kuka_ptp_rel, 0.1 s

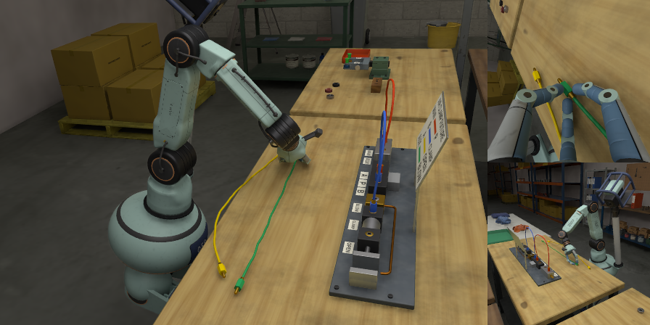R joints 5 -3 126 55 65 49, 341 157 17, -2 73 -68, 1 -68 -73, 18, tips 0 -18 147, 15 7 146, -16 7 146. Torso joints 60. Base. Camera 639 -1170 706, -30 84 -46, 95 30 -8

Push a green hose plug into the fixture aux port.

GRIP(20.4)
SET_middle({middle_x 1.2, middle_y 0.3, middle_z 0.3})
